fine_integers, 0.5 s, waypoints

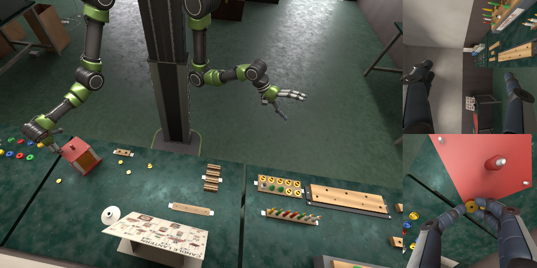R 504 -511 183, 3 4 -100, 70 72 5, 12, tips 0 -14 143, 12 17 146, -12 14 146. L 339 663 512, 49 86 -14, -8 -12 -99, 126, tips 0 75 145, 12 -74 147, -12 -74 147. Base. Camera 1005 312 1176, -58 -4 -81, -11 99 3
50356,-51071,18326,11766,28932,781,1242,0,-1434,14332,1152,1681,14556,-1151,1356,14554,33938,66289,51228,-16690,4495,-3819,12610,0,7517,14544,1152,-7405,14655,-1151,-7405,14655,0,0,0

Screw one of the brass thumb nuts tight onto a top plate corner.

50311,-50918,18566,16287,26568,736,0,0,1338,12755,1151,-838,13390,-1151,-909,13476,33916,66357,51197,-16732,4575,-3901,12610,0,7519,14542,1152,-7410,14652,-1152,-7410,14652,17,-27,-5
